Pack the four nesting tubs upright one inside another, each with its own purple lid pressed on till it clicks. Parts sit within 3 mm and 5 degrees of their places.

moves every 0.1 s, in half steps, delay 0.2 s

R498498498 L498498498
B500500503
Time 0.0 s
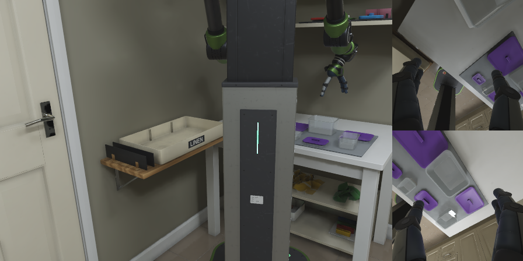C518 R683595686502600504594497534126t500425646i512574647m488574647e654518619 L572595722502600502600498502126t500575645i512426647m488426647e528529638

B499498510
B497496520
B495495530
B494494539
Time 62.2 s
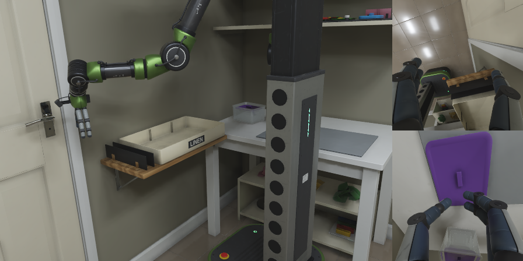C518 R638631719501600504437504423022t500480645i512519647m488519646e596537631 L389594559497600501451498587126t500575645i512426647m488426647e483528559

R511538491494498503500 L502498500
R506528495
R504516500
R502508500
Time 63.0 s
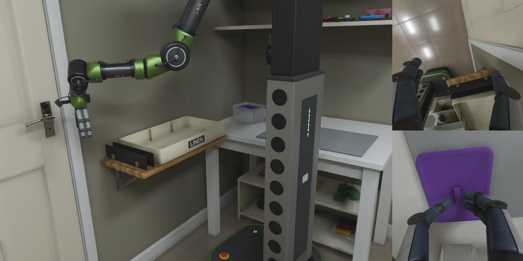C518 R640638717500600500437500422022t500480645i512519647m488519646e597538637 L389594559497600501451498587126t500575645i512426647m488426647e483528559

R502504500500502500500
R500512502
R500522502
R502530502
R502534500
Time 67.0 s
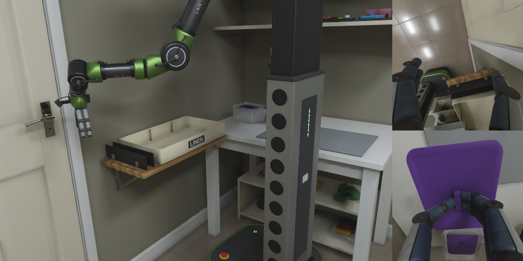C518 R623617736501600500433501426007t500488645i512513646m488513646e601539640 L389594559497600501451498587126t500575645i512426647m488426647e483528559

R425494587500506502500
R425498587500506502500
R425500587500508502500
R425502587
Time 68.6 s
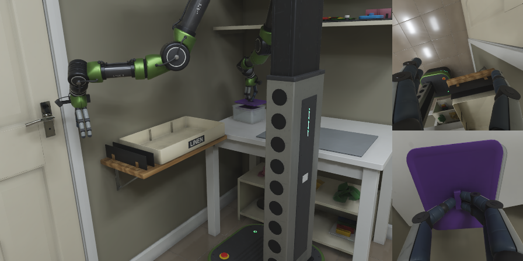C518 R588619775500600500425500433007t500488645i512513646m488513646e593530686 L389594559497600501451498587126t500575645i512426647m488426647e483529559

R502500498
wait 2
R498500496
R495500492
R486500485
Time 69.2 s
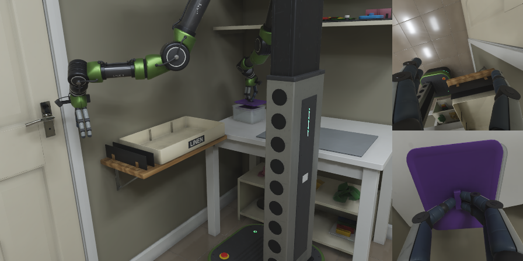C518 R588619775500600500425500434007t500488645i512513646m488513646e593530686 L389594559497600501451498587126t500575645i512426647m488426647e483529559

R480502480500498500500
R478508480
R482514484
R491520489
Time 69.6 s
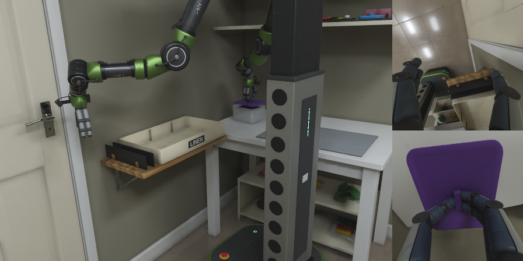C518 R585620773500600500425500434007t500488645i512513646m488513646e592530684 L389594559497600501451498587126t500575645i512426647m488426647e483529559

R497520494
R500516500
R502510500
hold
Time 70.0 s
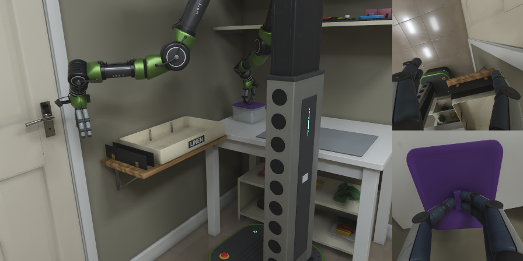C518 R584623772500600500425500433007t500488645i512513646m488513646e592530685 L389594559497600501451498587126t500575645i512426647m488426647e483529559

hold
hold
R502508498
R502514498
R502520498
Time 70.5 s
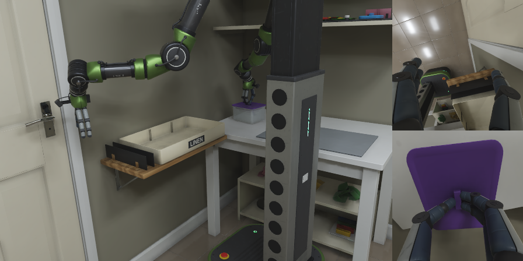C518 R584623772500600500425500433007t500488645i512513646m488513646e591530685 L389594559497600501451498587126t500575645i512426647m488426647e483528559

R502524498
R502528498500500500500
R502528498
R502528500
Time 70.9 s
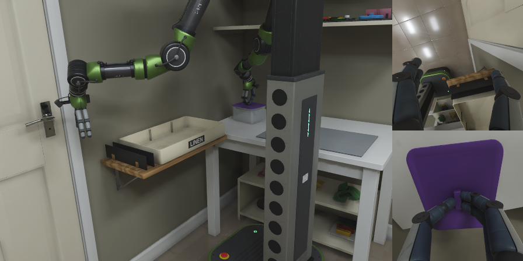C518 R584624772500600500425500433007t500488644i512513646m488513646e591529687 L389595558497600501451498587126t500575645i512426647m488426647e483528559

hold
hold
R504528498
hold
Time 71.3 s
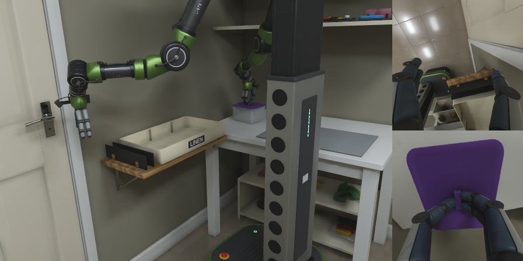C518 R584624772500600501426500433007t500489644i512513645m488513646e591529687 L389595558497600501451498587126t500575645i512426647m488426647e483528559

hold
R504520496
R504514496
R504506496
R502498496
R502494496
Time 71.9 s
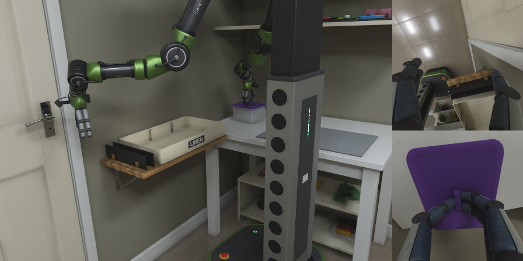C518 R584624772500600500425500433007t500488644i512513646m488513646e591529686 L389595559497600501451498587126t500575645i512426647m488426647e483529559

R502490496
R504488496
hold
hold
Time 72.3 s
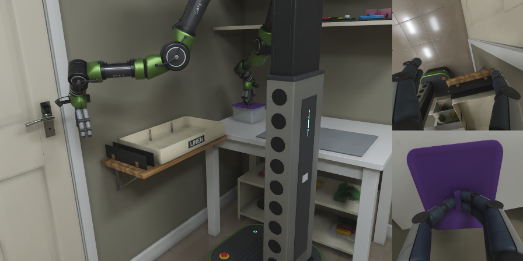C518 R584623772500600500425500433007t500488644i512513646m488513646e592530684 L389594559497600501451498587126t500575645i512426647m488426647e483529559

hold
hold
hold
R500502500
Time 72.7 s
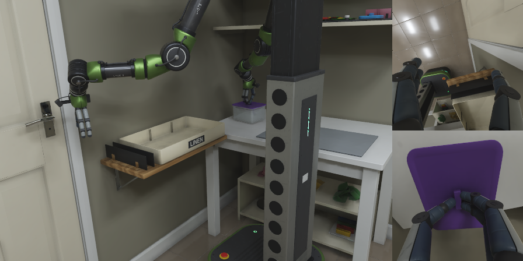C518 R584623771500600500425500433007t500488644i512513646m488513646e592530684 L389594559497600501451498587126t500575645i512426647m488426647e483529559

R500504500
R502506500
R502504500
R502504498
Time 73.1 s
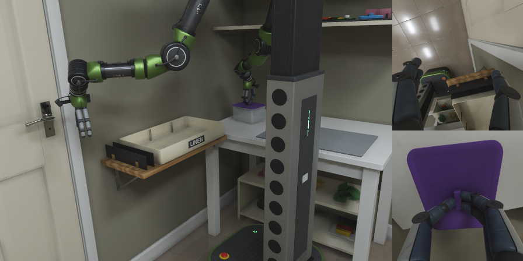C518 R584624772500600500425500433007t500488644i512513646m488513646e592530685 L389594559497600501451498587126t500575645i512426647m488426647e483529559

hold
hold
hold
R502502498t500509496i500493497m500493497
R502500498t500499500i500499500m500499500
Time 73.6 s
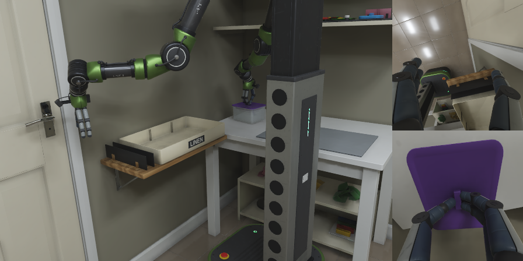C518 R584624772500600500425500433009t500487645i512513646m488513646e591530685 L389594559497600501451498587126t500575645i512426647m488426647e483528559

R502498498t500498500i500502500m500502500
Rt500498500i500503500m500503500
R502494498t500497500i500504500m500504500
R504486496t500492500i500508500m500508500
R504468485506500501500t500487500i500512500m500512500
R505450471512500503500
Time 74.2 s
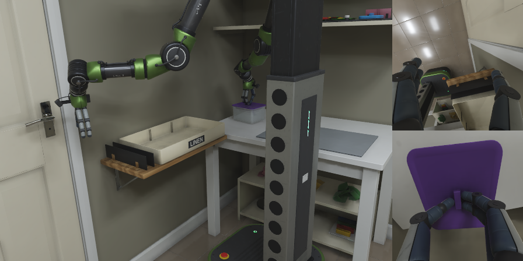C518 R584623772500600500425500433018t500483645i512517646m488517646e592530684 L389594559497600501451498587126t500575645i512426647m488426647e483529559

R510434443523500504500
R513424418533500505500
R517420396539500506500t500499501
R518418387543500505500
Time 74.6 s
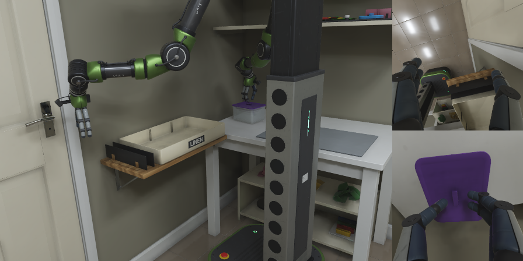C518 R585614765498599511425506434038t500472645i512527646m488527646e596536667 L389594559497600501451498587126t500575645i512426647m488426647e483529559

R518420389543500507500
R516428402541500506500
R512446426531500505500
R509466453521500504500
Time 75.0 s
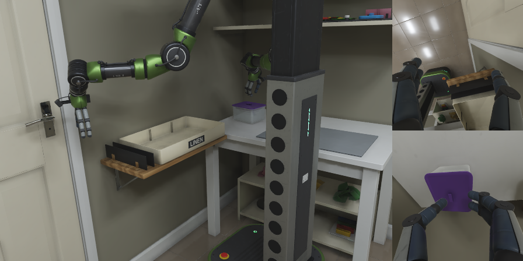C518 R587600747495594534425519437039t500471646i512527646m488527646e605538637 L389594559497600501451498587126t500575645i512426647m488426647e483528559

hold
R505494491
hold
hold
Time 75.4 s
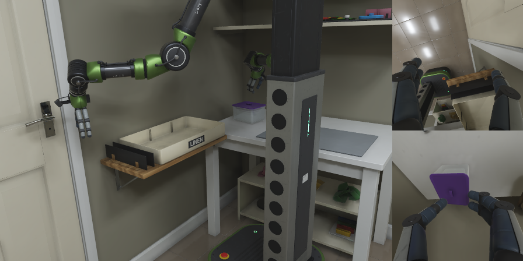C518 R588596742494590542425524439039t500471646i512527646m488527646e609537628 L389594559497600501451498587126t500575645i512426647m488426647e483528559

hold
hold
R502500500
hold
R502502502
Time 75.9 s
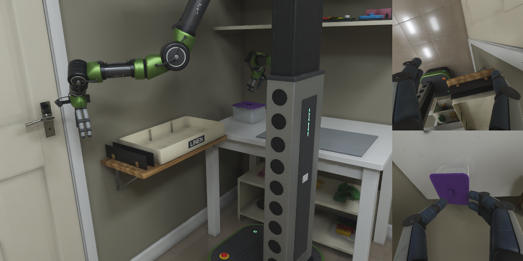C518 R588596742494590542425524439039t500471646i512527646m488527646e609537627 L389594559497600501451498587126t500575645i512426647m488426647e483528559

hold
hold
R502500500
hold
hold
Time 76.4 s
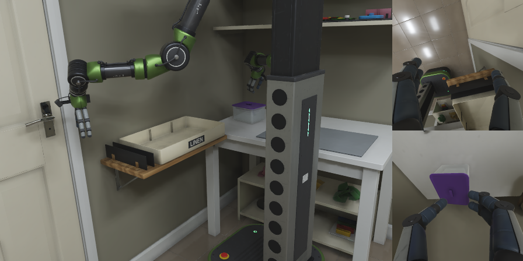C518 R588596742494590542425524439039t500471646i512527646m488527646e609537628 L389594559497600501451498587126t500575645i512426647m488426647e483528559

hold
hold
hold
hold
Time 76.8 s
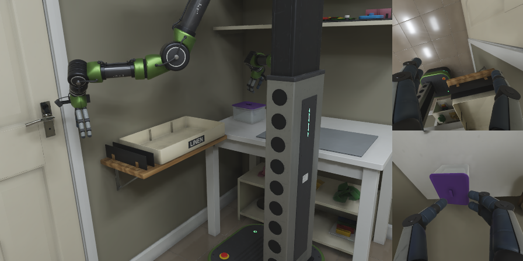C518 R588596742494590542425524439039t500471646i512527646m488527646e609537628 L389594559497600501451498587126t500575645i512426647m488426647e483528559

hold
hold
hold
hold
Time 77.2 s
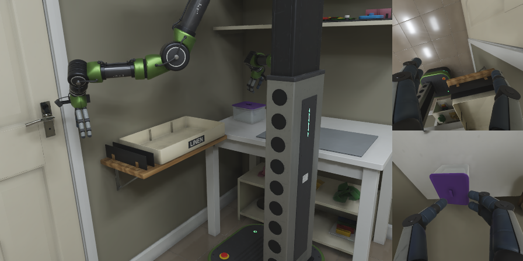C518 R588596742494590542425524439039t500471646i512527646m488527646e609537628 L389594559497600501451498587126t500575645i512426647m488426647e483528559

done
